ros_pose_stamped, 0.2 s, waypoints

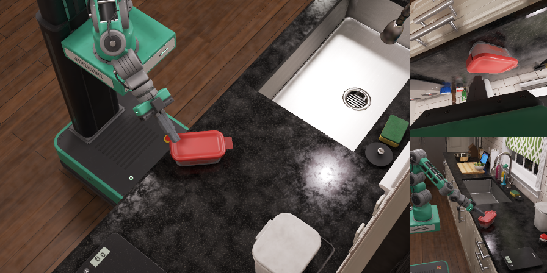R 494 -193 1028, 78 -14 -61, 17 98 0, 0. Camera 1107 -859 2531, -31 41 -86, 78 62 2
pose: {position: {x: 0.4943, y: -0.1934, z: 1.0282}, orientation: {x: 0.079, y: 0.893, z: -0.038, w: 0.442}}
gripper: {position: 0.0000}

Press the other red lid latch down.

pose: {position: {x: 0.5273, y: -0.1594, z: 1.0290}, orientation: {x: 0.155, y: 0.880, z: -0.079, w: 0.441}}
